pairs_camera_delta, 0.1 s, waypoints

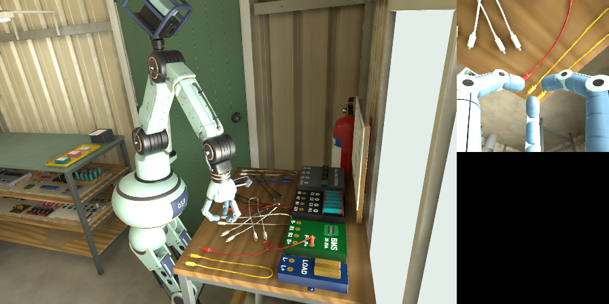R -16 216 991, 4 90 42, -20 42 -88, 25, tips 0 -20 133, 18 10 133, -17 10 133. Base. Camera 711, -9 -92 -39

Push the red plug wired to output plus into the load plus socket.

position x=-17 y=+4 z=+4 rotation rx=+0.6 ry=+15.2 rz=+6.5 grip=+1 thumb thumb_x=+0 thumb_y=+0 thumb_z=+0 index index_x=+1 index_y=+0 index_z=+0 middle middle_x=+0 middle_y=+1 middle_z=+0 | base forward=+0 left=+1 turn_left=+0.0
